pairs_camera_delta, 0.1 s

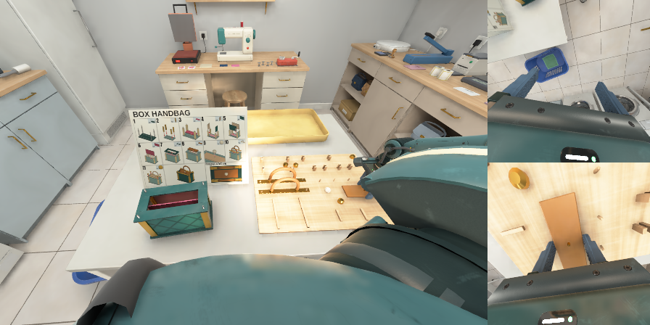R 464 103 671, 0 70 72, -2 -72 70, 53. L -547 18 198, 0 69 72, -39 66 -64, 110. Base. Head -29 46. Camera 581, 0 -70 -72

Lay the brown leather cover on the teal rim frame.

R: position x=-1 y=-9 z=-9 rotation rx=-0.1 ry=+0.0 rz=+0.0 grip=-3 | L: position x=+0 y=+0 z=+0 | head pan=+0.1 tilt=+0.0
